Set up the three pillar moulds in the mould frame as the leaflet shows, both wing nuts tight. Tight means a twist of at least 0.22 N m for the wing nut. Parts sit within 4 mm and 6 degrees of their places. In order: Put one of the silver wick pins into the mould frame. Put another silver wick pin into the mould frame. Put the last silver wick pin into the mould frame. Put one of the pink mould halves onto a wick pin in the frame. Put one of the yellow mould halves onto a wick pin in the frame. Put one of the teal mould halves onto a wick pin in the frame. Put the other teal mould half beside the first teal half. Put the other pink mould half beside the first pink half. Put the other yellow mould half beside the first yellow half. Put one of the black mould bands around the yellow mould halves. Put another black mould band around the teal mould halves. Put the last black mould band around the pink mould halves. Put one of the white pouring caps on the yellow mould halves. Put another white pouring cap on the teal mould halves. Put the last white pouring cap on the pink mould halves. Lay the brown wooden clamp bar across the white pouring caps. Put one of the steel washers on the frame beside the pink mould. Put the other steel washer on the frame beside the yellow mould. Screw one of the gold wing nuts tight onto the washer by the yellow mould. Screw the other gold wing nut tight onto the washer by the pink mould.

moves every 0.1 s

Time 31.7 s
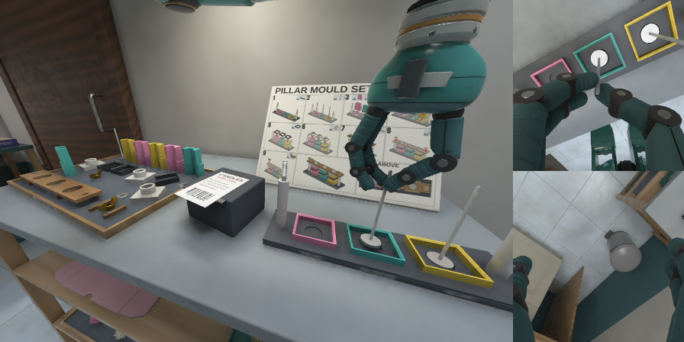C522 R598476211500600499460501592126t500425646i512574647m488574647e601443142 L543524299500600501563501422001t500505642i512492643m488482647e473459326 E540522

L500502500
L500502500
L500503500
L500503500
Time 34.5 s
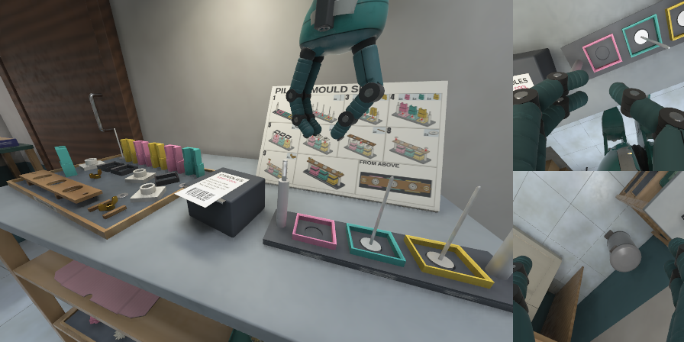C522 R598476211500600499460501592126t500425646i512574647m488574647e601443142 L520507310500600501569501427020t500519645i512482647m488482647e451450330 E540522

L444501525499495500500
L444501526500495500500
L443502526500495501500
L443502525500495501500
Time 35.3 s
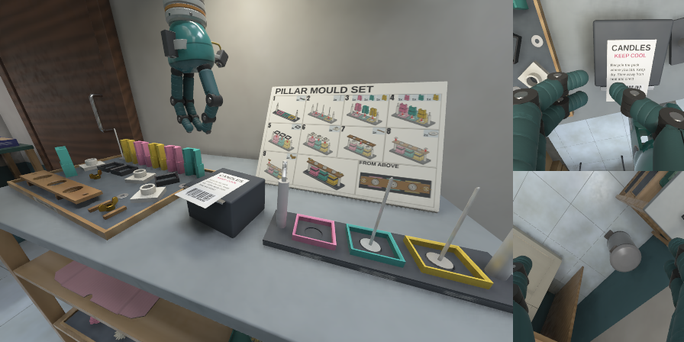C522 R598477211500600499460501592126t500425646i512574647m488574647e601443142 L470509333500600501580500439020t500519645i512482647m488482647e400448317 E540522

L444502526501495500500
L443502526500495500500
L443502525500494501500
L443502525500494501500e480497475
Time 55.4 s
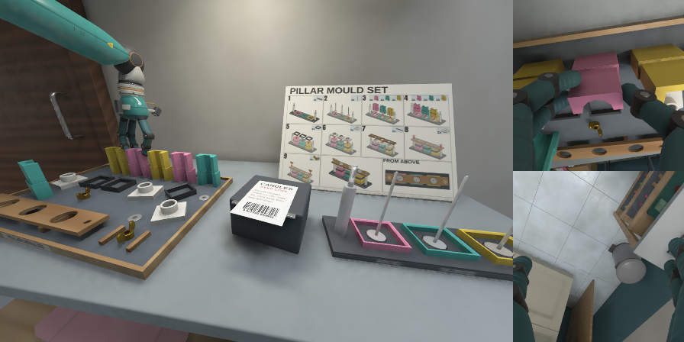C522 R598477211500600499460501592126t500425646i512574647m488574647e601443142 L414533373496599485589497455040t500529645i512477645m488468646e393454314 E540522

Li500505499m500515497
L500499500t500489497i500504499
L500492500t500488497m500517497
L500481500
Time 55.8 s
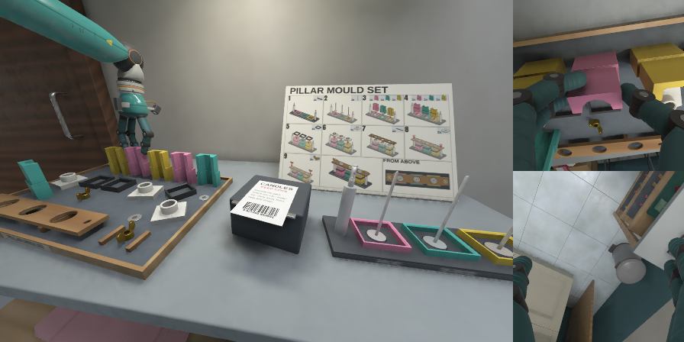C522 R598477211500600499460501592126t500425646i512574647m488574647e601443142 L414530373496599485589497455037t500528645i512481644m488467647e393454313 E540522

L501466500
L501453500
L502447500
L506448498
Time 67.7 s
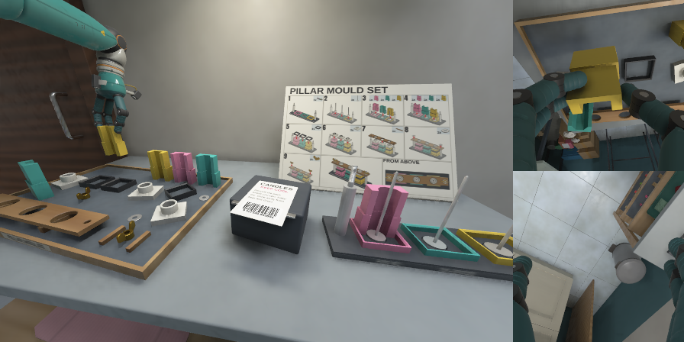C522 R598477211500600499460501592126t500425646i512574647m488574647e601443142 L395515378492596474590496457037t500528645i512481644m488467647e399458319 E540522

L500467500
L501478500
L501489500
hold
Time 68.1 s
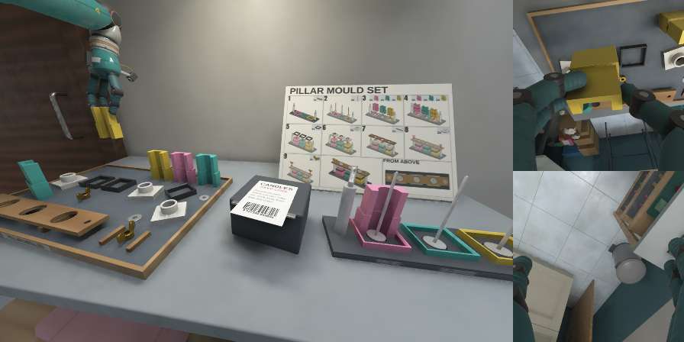C522 R598477211500600499460501592126t500425646i512574647m488574647e601443142 L395504378492596474590495457037t500528645i512481644m488467647e401455319 E540522

hold
hold
B502496500
B506490500
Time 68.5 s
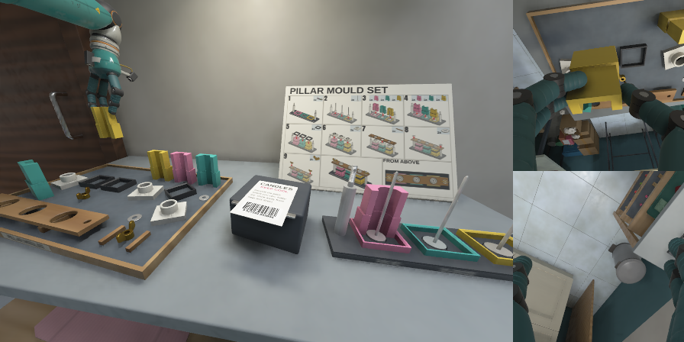C522 R598477211500600499460501592126t500425646i512574647m488574647e602443142 L396505378492596474590495457037t500528645i512481644m488467647e401455319 E540522

B511483500
B515477500
B518472500
B520468500
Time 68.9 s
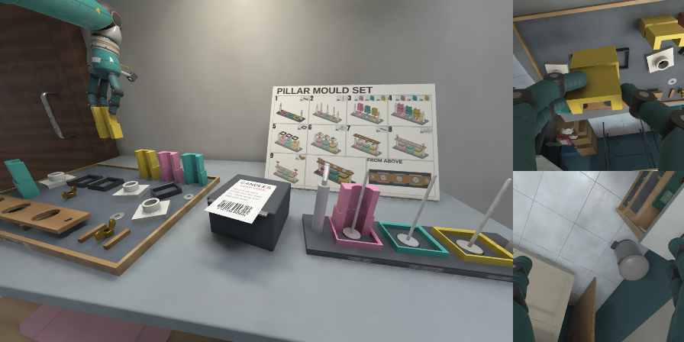C522 R598477211500600499460501592126t500425646i512574647m488574647e601443142 L396505378492596473590495457037t500528645i512481644m488467647e401455319 E540522

B520467500
B520468500
B519470499
B517473499
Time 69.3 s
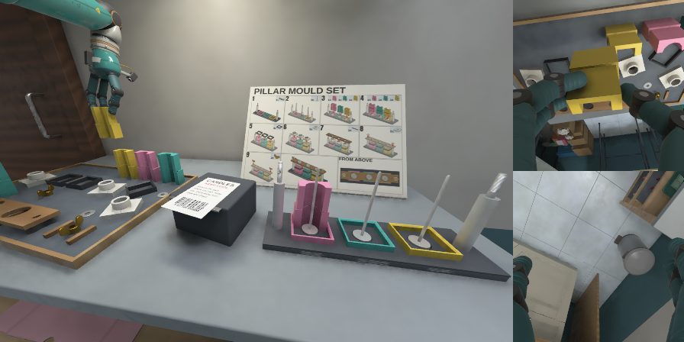C522 R598477211500600499460501592126t500425646i512574647m488574647e601443142 L395504378492596474590495457037t500528645i512481644m488467647e401455319 E540522

L499500500 B514478500
B510484500
B505491500
hold
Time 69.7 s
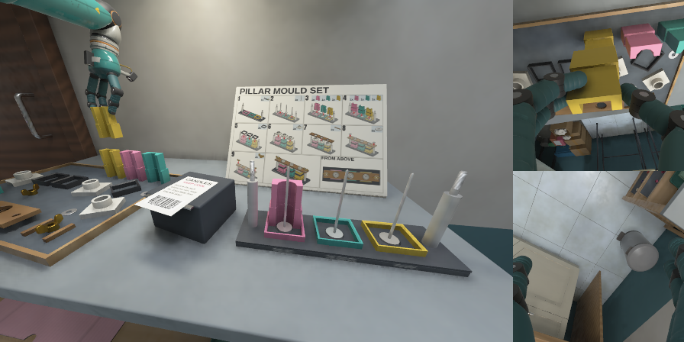C522 R598477211500600499460500592126t500425646i512574647m488574647e601443142 L395504378492596474590496457037t500528645i512481644m488467647e400455319 E540522

hold
hold
hold
hold
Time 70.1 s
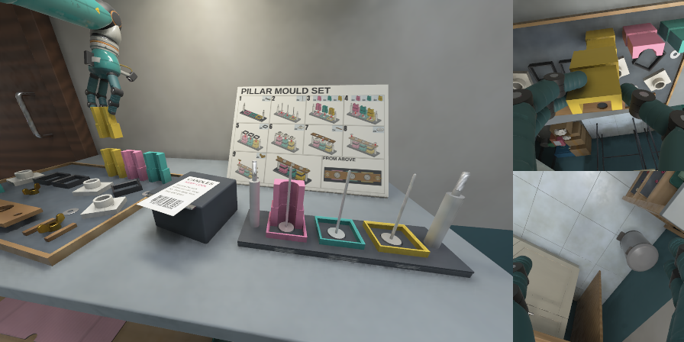C522 R598477211500600499460501592126t500425646i512574647m488574647e601443142 L395504378492596474590495457037t500528645i512481644m488467647e401455319 E540522

hold
hold
L505499499
L513499498500500499500
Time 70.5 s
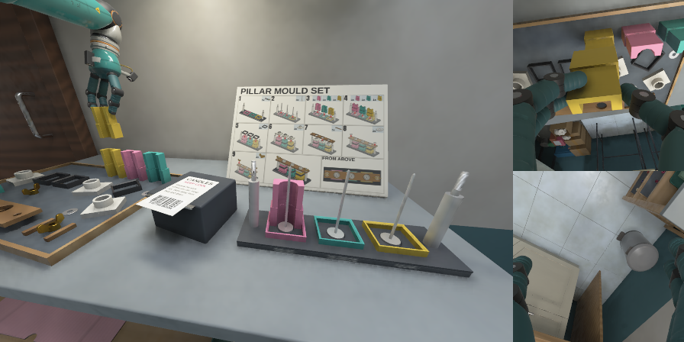C522 R598477211500600499460501592126t500425646i512574647m488574647e601443142 L396504378492596473590495457037t500528645i512481644m488467647e401455319 E540522

L528501495
L542503493
L552504491500499500500
L559505489
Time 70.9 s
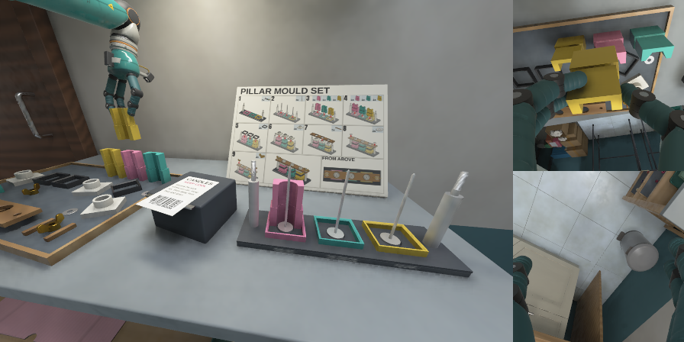C522 R598477211500600499460501592126t500425646i512574647m488574647e601443142 L413505375493596474590495457037t500528645i512481644m488467647e399454318 E540522

L561506488499499499500
L562507488
L562507488500499499500
L561506488
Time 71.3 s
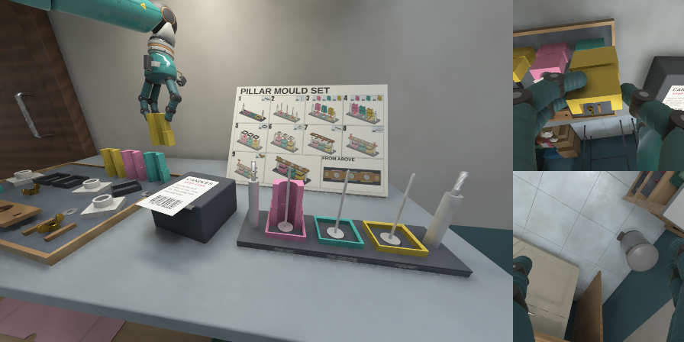C522 R598477211500600499460501592126t500425646i512574647m488574647e601443142 L440508369493596473591495458037t500528645i512481644m488467647e404456321 E540522

L560506486500499500500
L560507484e525505512
L560507482500499499500
L559507481
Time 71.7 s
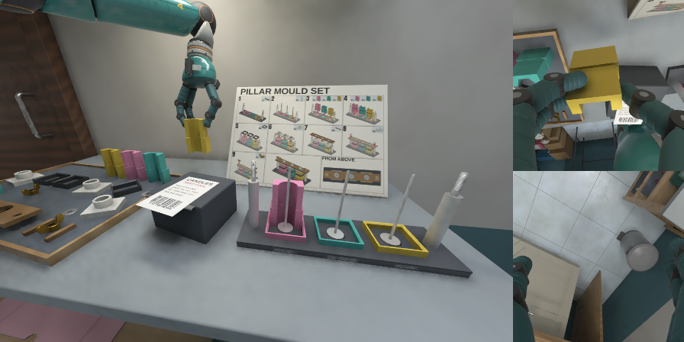C522 R598477211500600499460501592126t500425646i512574647m488574647e601443142 L467511362493596474591495459037t500528645i512481644m488467647e415459327 E540522

L558507479499499499500
L557506477
L556506475500499500500
L556507473500499500500
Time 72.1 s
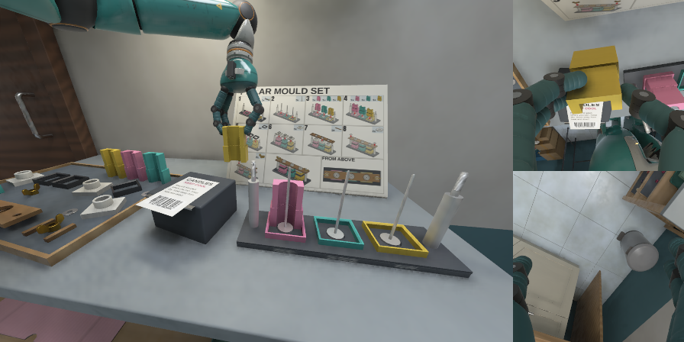C522 R598477211500600499460501592126t500425646i512574647m488574647e601443142 L492514351494596473592495460037t500528645i512481644m488467647e430464331 E540522

L555507471
L554507470500499499500
L553507469e539504501
L552506467500499500500
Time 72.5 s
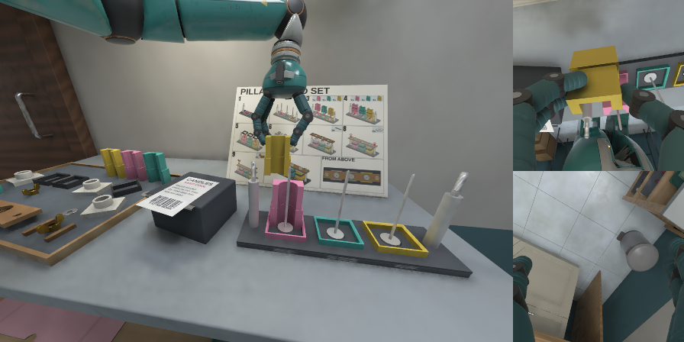C522 R598477211500600499460501592126t500425646i512574647m488574647e601443142 L516518337494596473592495461037t500528645i512481644m488467647e447466332 E540522

L552506466
L552506466500499499500
L551508466
L549508466500499500500
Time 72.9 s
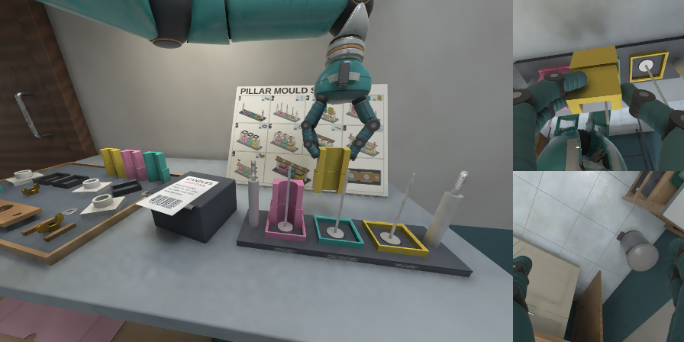C522 R598477211500600499460501592126t500425646i512574647m488574647e601443142 L538521322494596473593495463037t500528645i512481644m488467647e467469328 E540522

L546508469
L538508474
L524508482
L512508490
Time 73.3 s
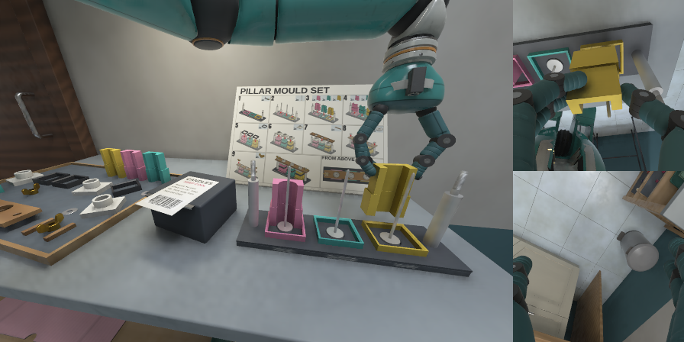C522 R598477211500600499460501592126t500425646i512574647m488574647e601443142 L554524310494596473593495463037t500528645i512481644m488467647e483471321 E540522

L504505497
hold
L500500500
hold
L500501499
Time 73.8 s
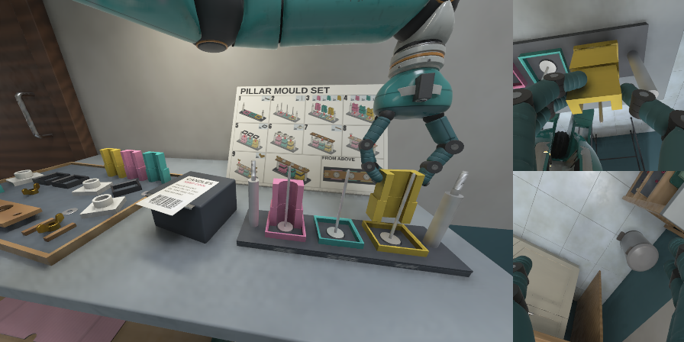C522 R598477211500600499460501592126t500425646i512574647m488574647e601443142 L556526309495596473593495463037t500528645i512481644m488467647e484472321 E540522

L500503497
L501504494500501501500
L501505494500501502500
L501505495501501502500
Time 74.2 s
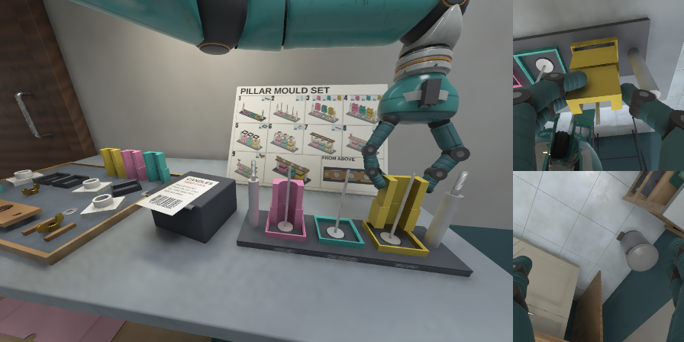C522 R598477211500600499460501592126t500425646i512574647m488574647e601443142 L556528307493596473593497462037t500528645i512481644m488467647e485473320 E540522

L501505498t500490498m500517496
L500504499
L499505500
L500505501
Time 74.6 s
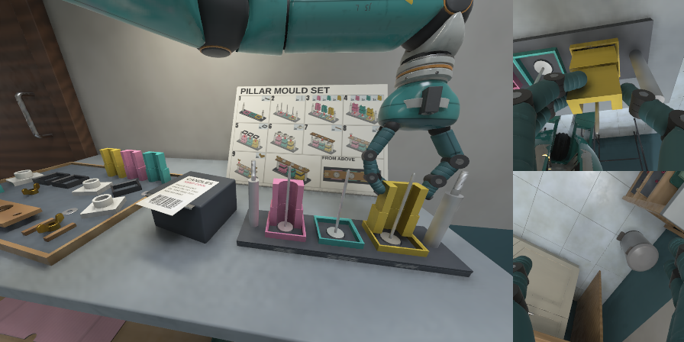C522 R598477211500600499460501592126t500425646i512574647m488574647e601443142 L556530307492596474592497462037t500528645i512481644m488467647e486474320 E540522

L501504502
L500503502
L500502502
L500502501
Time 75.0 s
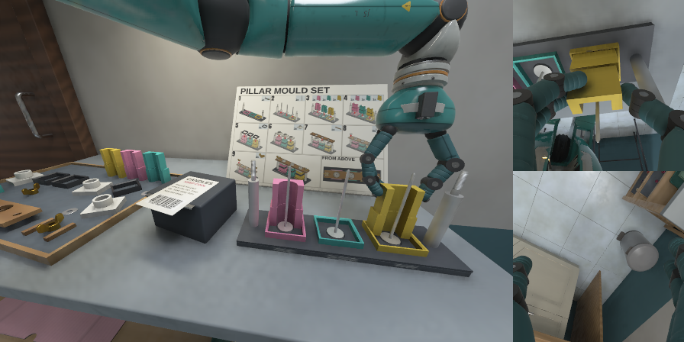C522 R598477211500600499460501592126t500425646i512574647m488574647e601443142 L556531308492596474593497462037t500528645i512481644m488467647e486474319 E540522

L500503500
L500503499
hold
L500501498
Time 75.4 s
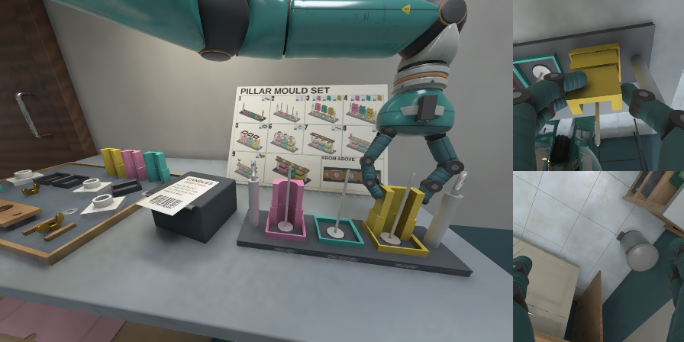C522 R598477211500600499460501592126t500425646i512574647m488574647e601443142 L556532307492596474592497462037t500528645i512481644m488467647e486475319 E540522

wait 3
Lt500492498m500513497
L500500500t500497499m500504499
Lt500501500i500499500m500499500
Lt500502500i500498500m500498500
Lt500503500i500496500m500497500
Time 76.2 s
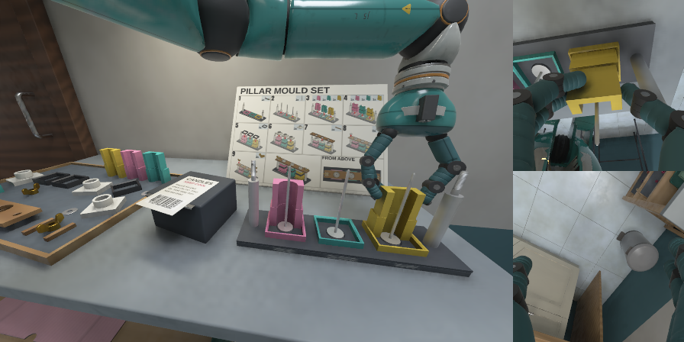C522 R598477211500600499460501592126t500425646i512574647m488574647e601443142 L556532307492596474592497462040t500530645i512480644m488465647e486475319 E540522

Lt500504500i500495500m500496500
L500499500t500510500i500484502m500491500
L500496500i500485502m500495500
L498486502i500487502m500499500
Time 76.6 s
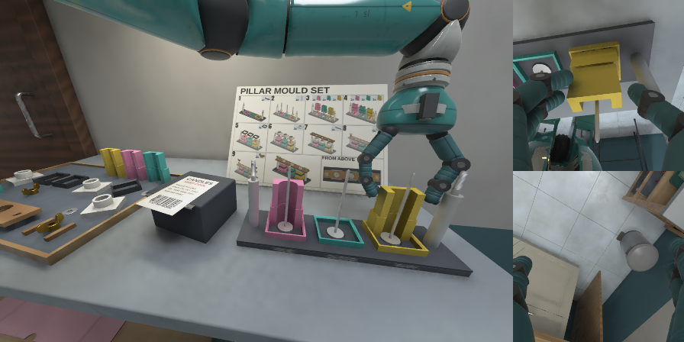C522 R598477211500600499460501592126t500425646i512574647m488574647e601443142 L556531307492596474592497462059t500538645i512466646m488459647e486474319 E540522

L495477504i500493501m500502500
L484472513501501499500
L471474522502501499500
L460480531502501499500i500499500m500501500
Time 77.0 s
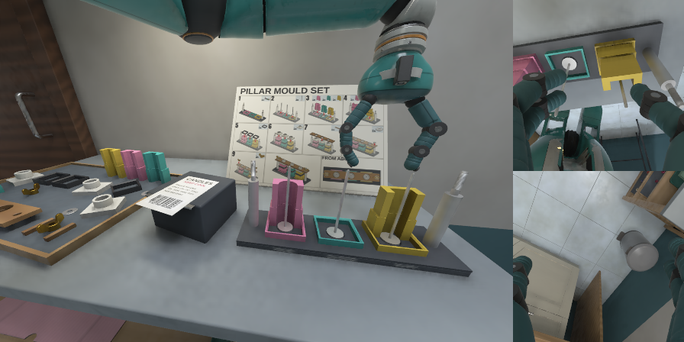C522 R598477211500600499460501592126t500425646i512574647m488574647e601443142 L547519314493597477592497461062t500540645i512462647m488460647e478469324 E540522

L452489537502501499500
L449496539503501499500
L448500539504501499500
L447502538503502500500
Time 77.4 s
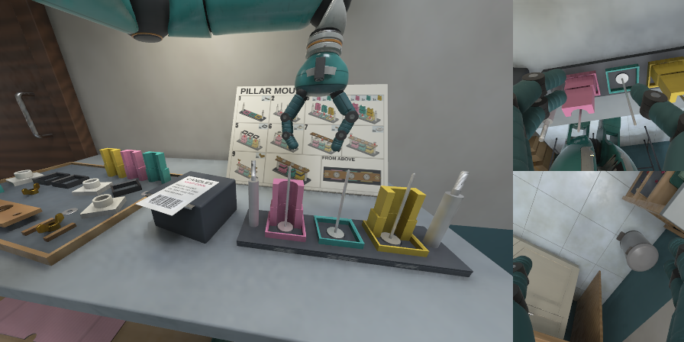C522 R598477211500600499460501592126t500425646i512574647m488574647e601443142 L525518332495598481591497459062t500540645i512461647m488461647e456466331 E540522

L446503536503502500500
L445504533504501499500e449493500
L443504530504501499500e448491496
L441503527503501499500
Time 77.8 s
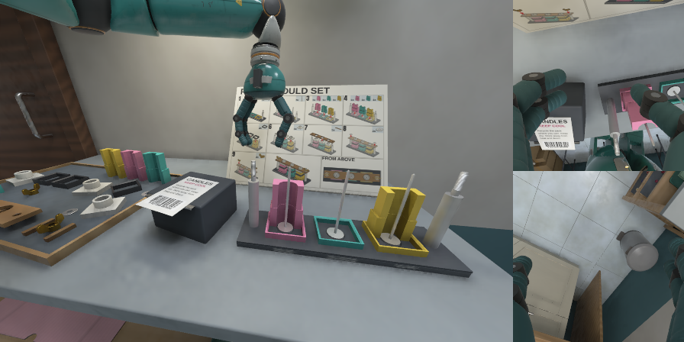C522 R598477211500600499460501592126t500425646i512574647m488574647e601443142 L500519347497599487590497457062t500540645i512461647m488461647e434464332 E540522

L439504524503502499500
L438504520504502499500
L438503517504501499500
L437503514504501500500
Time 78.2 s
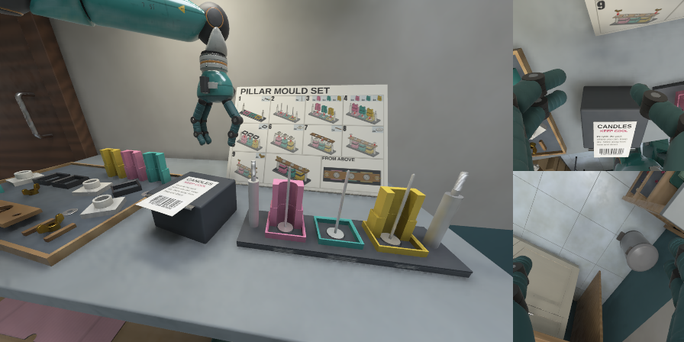C522 R598477211500600499460501592126t500425646i512574647m488574647e601443142 L473521356498600492590498455062t500540645i512461647m488461647e411460325 E540522

L436503512503501500500
L436504511503501499500
L437504510504502499500
L442504509504502499500
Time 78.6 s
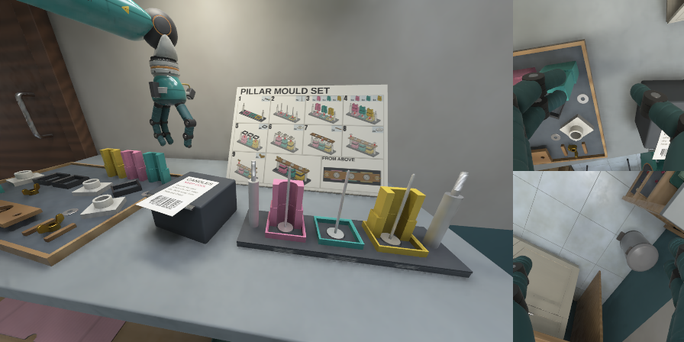C522 R598477211500600499460501592126t500425646i512574647m488574647e601443142 L445523361500600498588499453062t500540645i512461647m488461647e394452313 E540522

L450505507
L466507505502500500500
L482507503
L493504501
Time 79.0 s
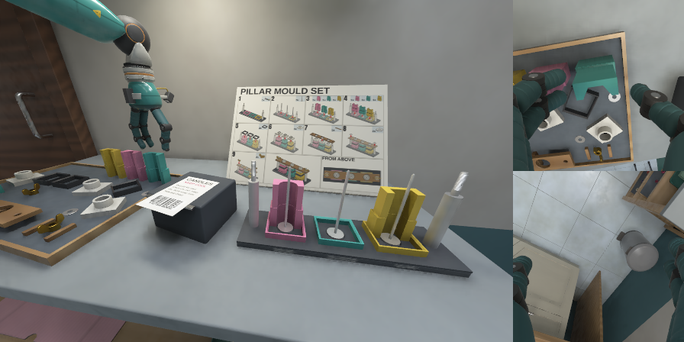C522 R598477211500600499460501592126t500425646i512574647m488574647e601443142 L432526363500600500588500453062t500540645i512461647m488461647e388447307 E540522

hold
hold
hold
L500507499500498500500
L499514499500497500500
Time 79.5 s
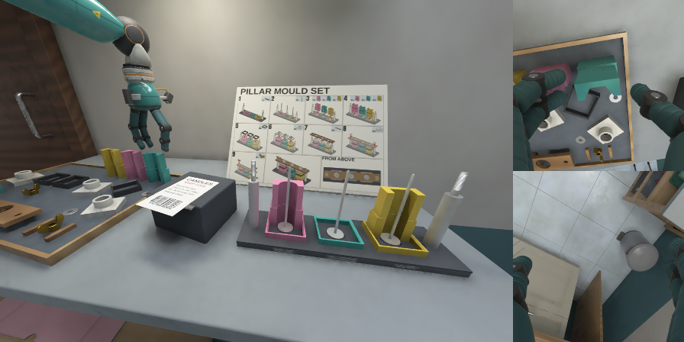C522 R598477211500600499460501592126t500425646i512574647m488574647e601443142 L432527363500600500589500454062t500540645i512461647m488461647e388447307 E540522

L499516499
L500514500500499500500
L500508500
hold
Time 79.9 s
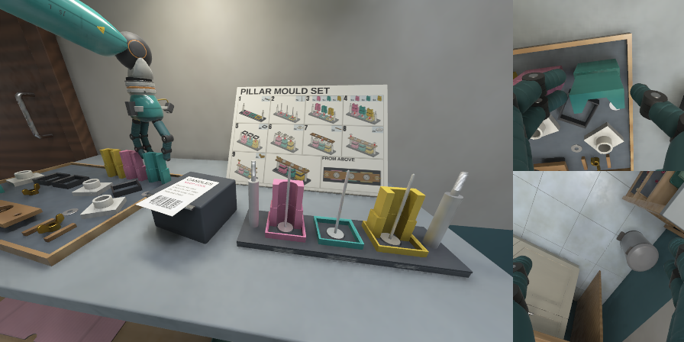C522 R598477211500600499460501592126t500425646i512574647m488574647e601443142 L432533363500600500590500456062t500540645i512461647m488461647e388449308 E540522

hold
L499501500t500492500i500508500m500508500
Lt500488500i500512500m500512500
L499501501500500501500t500488500i500512500m500512500
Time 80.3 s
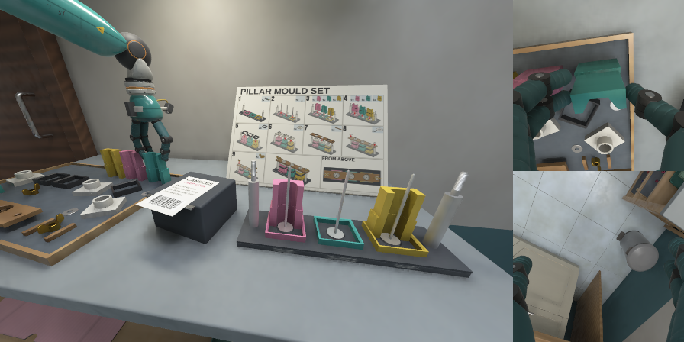C522 R598477211500600499460501592126t500425646i512574647m488574647e601443142 L431533363500600500590500456047t500532645i512469647m488468647e388449308 E540522

L500500501t500497500i500503500m500503500
Lt500495499i500503499m500505499
Lt500490497i500505498m500509497
Lt500489497i500506498m500510497
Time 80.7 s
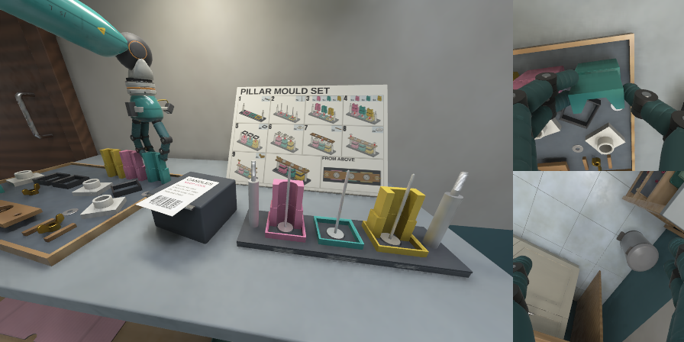C522 R598477211500600499460501592126t500425646i512574647m488574647e601443142 L431533363499600500590501456042t500530645i512475645m488468647e389449308 E540522

L501499500t500487497i500508498m500513497
L503492499m500514497
L507484499m500515497
L522480498i500502500m500516497
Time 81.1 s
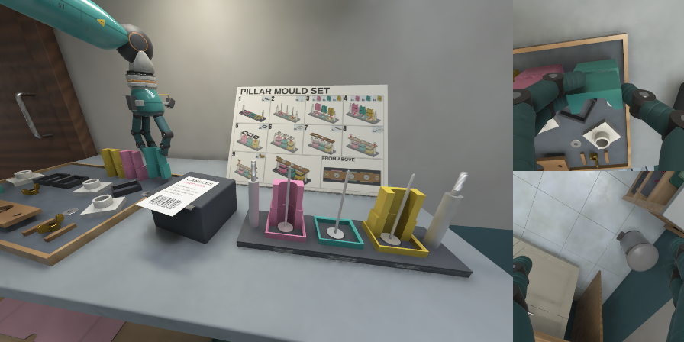C522 R598477211500600499460501592126t500425646i512574647m488574647e601443142 L434528363499600500590501456037t500528645i512481644m488467647e388448308 E540522

L539480496500499500500
L552483494
L559487494500499500500e525513524
L562491493
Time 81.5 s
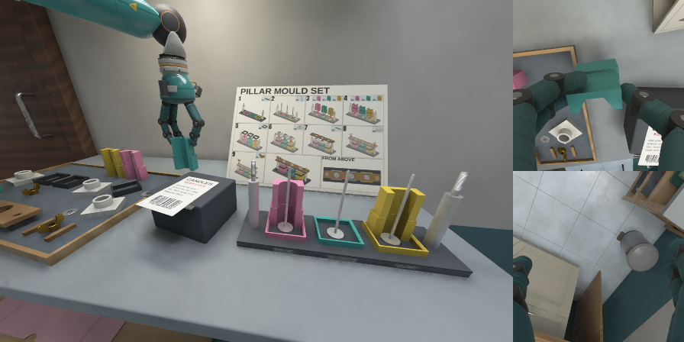C522 R598477211500600499460501592126t500425646i512574647m488574647e601443142 L457521360499600500590501457037t500528645i512481644m488467647e396453315 E540522

L563492491500499499500
L561494488500498499500
L560493484
L559493480499499500500
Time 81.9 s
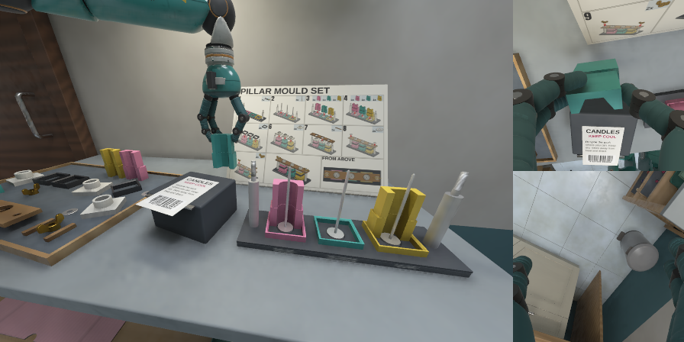C522 R598477211500600499460501592126t500425646i512574647m488574647e601443142 L484518353500600500591500459037t500528645i512481644m488467647e412459326 E540522

L558493476
L556494471500499500500
L553494468500498499500
L550494464e544500506
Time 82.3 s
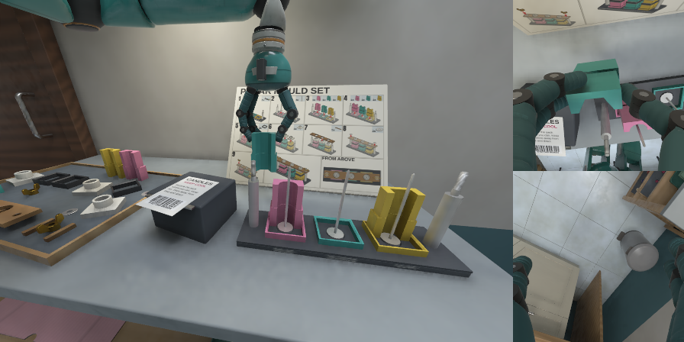C522 R598477211500600499460501592126t500425646i512574647m488574647e601443142 L508515340500600500592500461037t500528645i512481644m488467647e432463331 E540522

L549494461500499500500
L548497459500499500500
L545504459
L538512462
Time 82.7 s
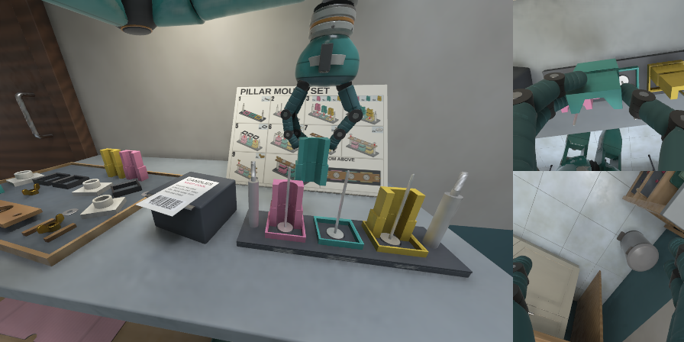C522 R598477211500600499460501592126t500425646i512574647m488574647e601443142 L528516322499600500592501462037t500528645i512481644m488467647e452464331 E540522

L530520467500499499500
L517524477
L506523487
L501514494
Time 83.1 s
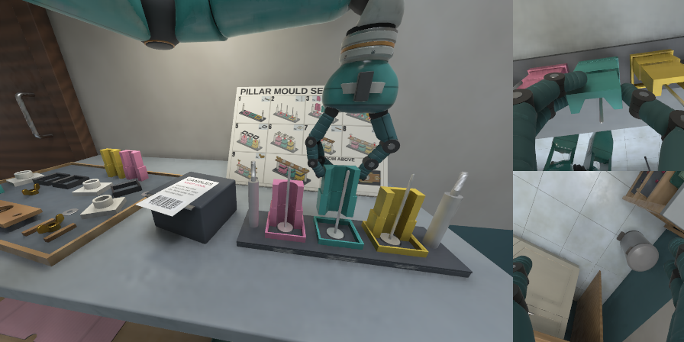C522 R598477211500600499460501592126t500425646i512574647m488574647e601443142 L535525313500600500593500463037t500528645i512481644m488467647e462469330 E540522

hold
L500500500
hold
L500500500
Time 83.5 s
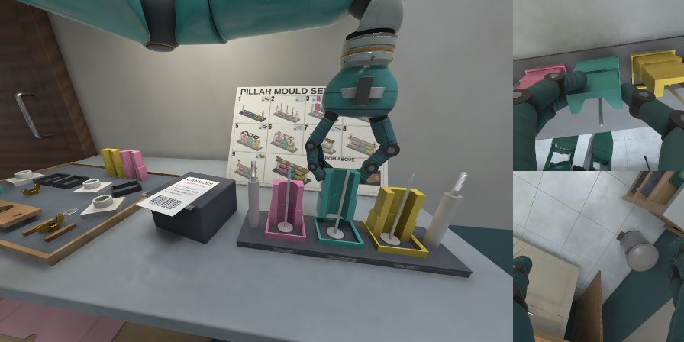C522 R598477211500600499460501592126t500425646i512574647m488574647e601443142 L535526313500600500593500463037t500528645i512481644m488467647e462470330 E540522

L501502497500500501500
L501504495500500502500
L502504495
L501504496500500501500
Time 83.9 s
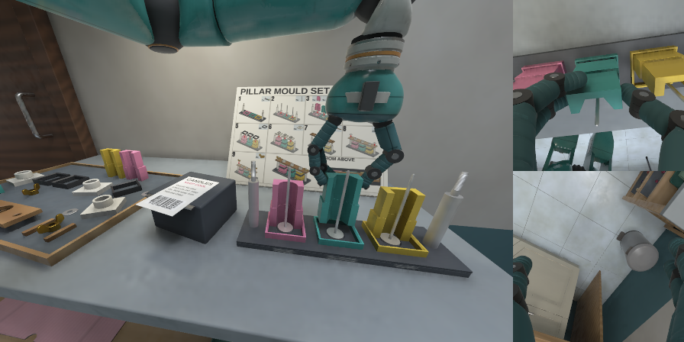C522 R598477211500600499460501592126t500425646i512574647m488574647e601443142 L535527311498600500593502463037t500528645i512481644m488467647e463470329 E540522

L500504498
L500504499
L500504500
L500505500
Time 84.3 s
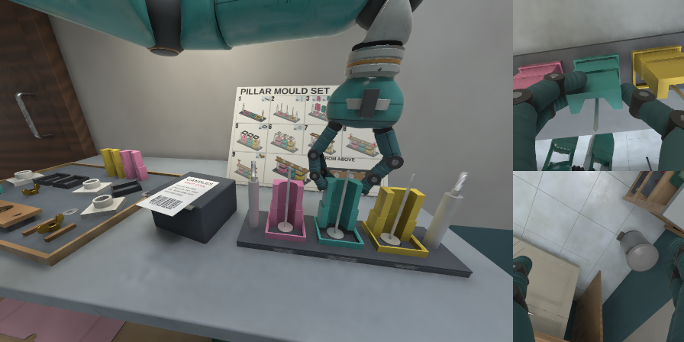C522 R598477211500600499460501592126t500425646i512574647m488574647e601443142 L535530310498600500593502463037t500528645i512481644m488467647e464471329 E540522

L500504502
L501503503
L501502502
L500503501
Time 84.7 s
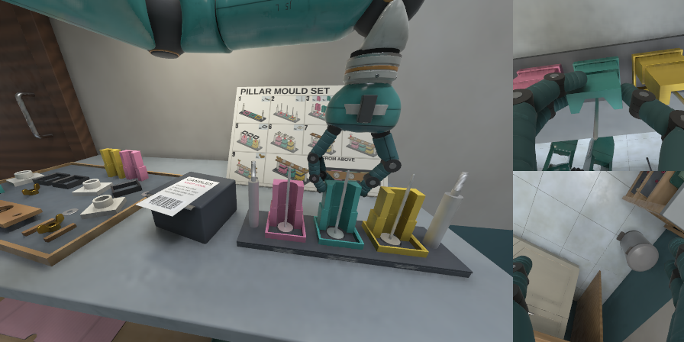C522 R598477211500600499460501592126t500425646i512574647m488574647e601443142 L535531311498600500593502463037t500528645i512481644m488467647e464472329 E540522

L500503500
L500503499
L499502498
L499501498
